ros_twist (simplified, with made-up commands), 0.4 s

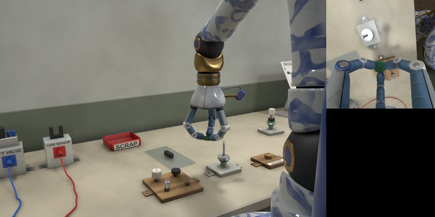R 422 -51 120, 0 1 -100, -67 74 0, 22, tips 0 -21 132, 16 9 132, -16 9 132. Base. Camera -187 387 379, 87 -44 -23, -45 -89 -3

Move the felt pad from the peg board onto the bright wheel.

twist: {linear: {x: 0.038, y: -0.151, z: -0.035}, angular: {x: -0.01, y: 0.00, z: 0.24}}
gripper: {position: 0.008}
thumb: {thumb_x: 0.000, thumb_y: 0.000, thumb_z: 0.000}
index: {index_x: 0.002, index_y: -0.002, index_z: 0.000}
middle: {middle_x: -0.002, middle_y: -0.003, middle_z: 0.000}
cmd_vel: {linear: {x: 0.000, y: 0.000}, angular: {z: 0.000}}
